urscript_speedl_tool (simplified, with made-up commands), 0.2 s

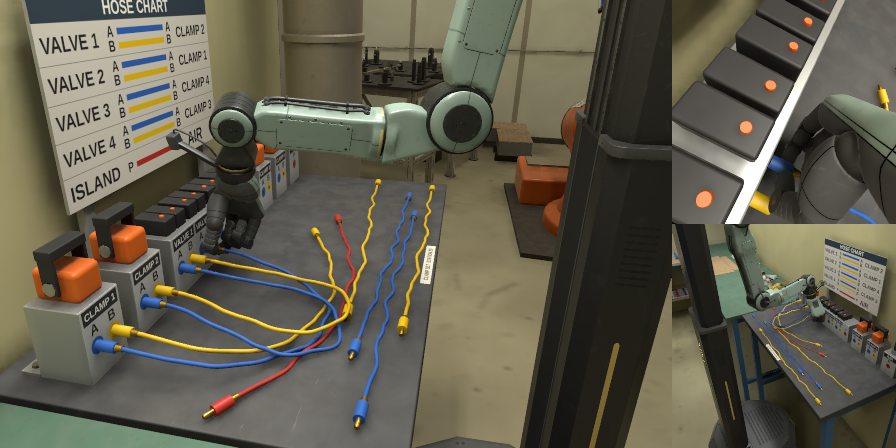R -216 423 853, -30 89 -36, 22 43 88, 0, tips 21 42 127, 25 69 130, 8 52 79, -14 50 71. Base. Camera 462, 0 39 92, 100 0 0

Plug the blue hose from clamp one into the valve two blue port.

speedl(in_tool([0.029, -0.002, 0.005, -0.01, 0.00, 0.40]), a=5)
rq_move(255)
set_thumb([0.000, 0.000, 0.000])
set_index([0.000, 0.000, 0.000])
set_middle([0.000, 0.000, -0.007])
set_ring([0.000, 0.004, -0.012])
set_base([0.000, 0.000, 0.00])
